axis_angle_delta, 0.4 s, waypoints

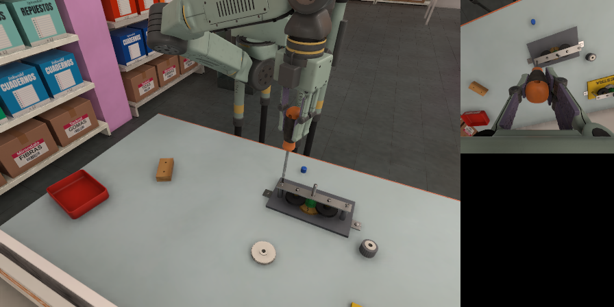R 549 278 219, 0 0 -100, 18 98 0, 30. Base. Camera 1002 440 520, -64 -45 -63, -57 82 0

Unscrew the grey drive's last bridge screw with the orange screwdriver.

position: 0.2 0.2 0.1; rotation: 0.00 0.00 -1.00 56.2; gripper: 0.0
base: 0.0 0.0 0.0
